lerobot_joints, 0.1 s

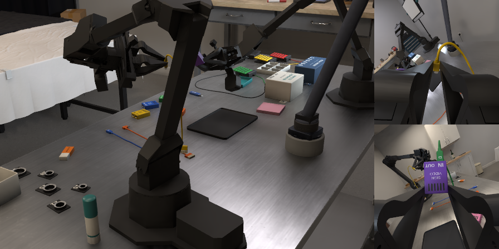R joints 44 28 103 121 64 65, 350 22 182, -7 100 6, 90 9 -42, 34. L joints -4 -19 131 64 108 23, 219 306 263, -38 -89 -26, -68 46 -57, 10. Camera -524 988 535, 64 -66 -39, -72 -69 -1
{"right_j1.pos": 43.6, "right_j2.pos": 27.9, "right_j3.pos": 103.0, "right_j4.pos": 121.3, "right_j5.pos": 63.9, "right_j6.pos": 65.3, "right_grip.pos": 51, "left_j1.pos": -4.0, "left_j2.pos": -18.6, "left_j3.pos": 131.2, "left_j4.pos": 64.5, "left_j5.pos": 108.1, "left_j6.pos": 23.5, "left_grip.pos": 15}

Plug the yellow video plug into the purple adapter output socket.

{"right_j1.pos": 44.1, "right_j2.pos": 28.8, "right_j3.pos": 101.9, "right_j4.pos": 123.8, "right_j5.pos": 64.4, "right_j6.pos": 65.7, "right_grip.pos": 36, "left_j1.pos": -1.1, "left_j2.pos": -17.0, "left_j3.pos": 131.7, "left_j4.pos": 71.0, "left_j5.pos": 106.5, "left_j6.pos": 29.6, "left_grip.pos": 0}
